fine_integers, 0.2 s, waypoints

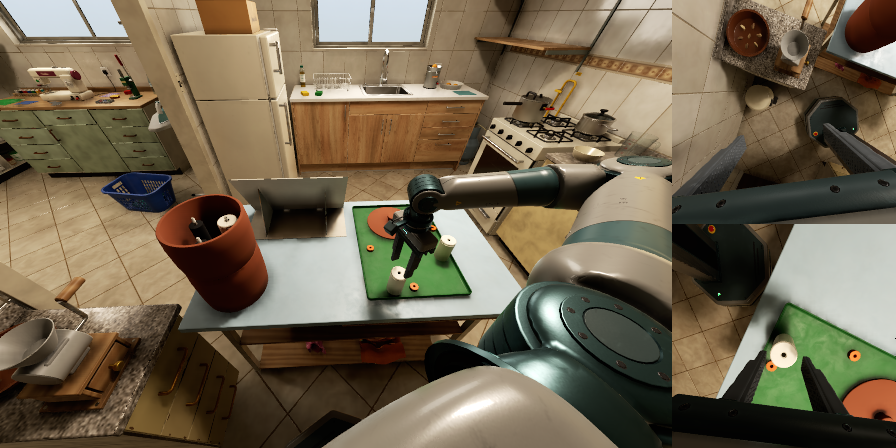R 372 -421 137, 0 0 -100, 99 -17 0, 58. L 366 482 501, 0 0 -100, 0 -100 0, 128. Base. Head -31 43. Camera 124 -42 687, 63 -37 -68, -51 -86 0
37225,-42074,13670,-23996,-20232,-13,5810,36632,48239,50055,31410,24,-18,12800,0,0,0,-5375,7517

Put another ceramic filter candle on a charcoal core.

37203,-42083,13197,-24001,-20236,-12,5810,36604,48234,50059,31395,24,-20,12800,7,0,-1,-5373,7516
